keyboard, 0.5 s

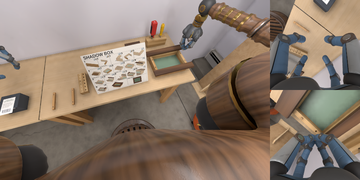R 404 604 665, 0 100 -1, -28 1 96, 2, tips 0 -11 179, 11 0 179, 0 11 179, -11 0 179. L -686 438 334, 0 100 0, -99 0 -10, 85, tips 0 53 179, 53 0 179, 1 -52 178, -52 0 178. Base. Camera 742, 0 91 42, 100 0 0

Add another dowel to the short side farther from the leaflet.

R> f2 x2
